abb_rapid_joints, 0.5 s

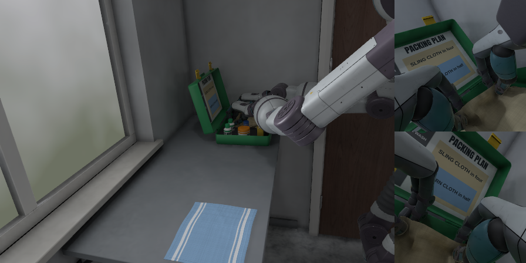R joints 4 22 15 97 22 -29 3, 653 -524 41, 51 -8 -86, 83 -20 51, 0, tips 22 49 152, 30 69 154, 6 68 154. L joints 54 -4 -84 69 -25 -41 85, 657 -409 43, 42 -35 -83, -74 39 -54, 0, tips 21 -50 151, 29 -70 154, 6 -70 153. Torso joints 558. Base. Camera 355 994 560, 32 -87 -36, -95 -31 -9
T_ROB_R: MoveAbsJ [4.3,22.2,15.2,96.8,22.3,-29.2,2.8], vmax, fine, tool0;
T_ROB_R: g_MoveTo 0.0;
T_ROB_R: Set_thumb [21.8,48.9,152.4];
T_ROB_R: Set_index [29.9,68.6,154.4];
T_ROB_R: Set_middle [5.6,67.7,153.7];
T_ROB_L: MoveAbsJ [53.5,-3.9,-84.2,69.2,-25.0,-41.2,85.4], vmax, fine, tool0;
T_ROB_L: g_MoveTo 0.0;
T_ROB_L: Set_thumb [21.4,-50.1,150.7];
T_ROB_L: Set_index [29.5,-70.0,153.5];
T_ROB_L: Set_middle [5.9,-69.7,152.8];
Set_torso [557.7];
Set_base [0.0,0.0,0.0];

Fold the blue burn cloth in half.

T_ROB_R: MoveAbsJ [4.6,22.0,14.5,94.2,24.6,-18.3,2.0], vmax, fine, tool0;
T_ROB_R: g_MoveTo 19.6;
T_ROB_R: Set_thumb [21.4,38.3,153.2];
T_ROB_R: Set_index [29.9,77.8,154.6];
T_ROB_R: Set_middle [5.8,78.8,154.5];
T_ROB_L: MoveAbsJ [53.0,-4.6,-84.2,67.5,-37.1,-40.8,90.5], vmax, fine, tool0;
T_ROB_L: g_MoveTo 19.4;
T_ROB_L: Set_thumb [21.3,-38.2,152.8];
T_ROB_L: Set_index [30.1,-78.1,154.7];
T_ROB_L: Set_middle [5.7,-77.6,154.5];
